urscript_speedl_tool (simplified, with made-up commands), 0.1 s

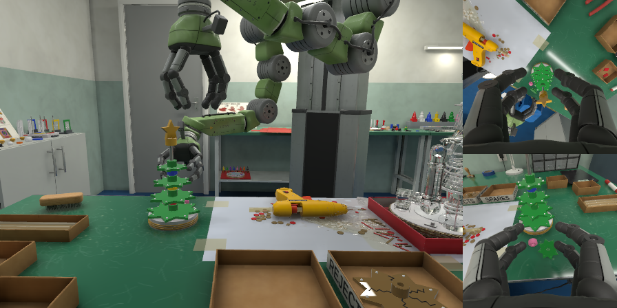R -142 188 739, -2 39 -92, -100 4 4, 49, tips 18 -33 147, 18 33 147, -18 33 147, -18 -33 146. L -67 -1 547, 0 100 0, -81 0 -59, 44, tips 19 30 146, 18 -30 147, -18 -30 147, -18 30 147. Base. Camera 270, 0 18 98, 100 -1 0

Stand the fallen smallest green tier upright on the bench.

right: speedl(in_tool([0.003, 0.019, 0.017, -0.18, -0.82, 0.10]), a=5)
right: rq_move(155)
right: set_thumb([0.000, 0.000, 0.000])
right: set_index([0.000, 0.000, 0.000])
right: set_middle([0.000, 0.000, 0.000])
right: set_ring([0.000, 0.000, 0.000])
left: speedl(in_tool([0.000, 0.000, 0.000, 0.00, 0.00, 0.00]), a=5)
left: rq_move(167)
left: set_thumb([0.000, 0.000, 0.000])
left: set_index([0.000, 0.000, 0.000])
left: set_middle([0.000, 0.000, 0.000])
left: set_ring([0.000, 0.000, 0.000])
set_base([0.000, 0.000, 0.00])
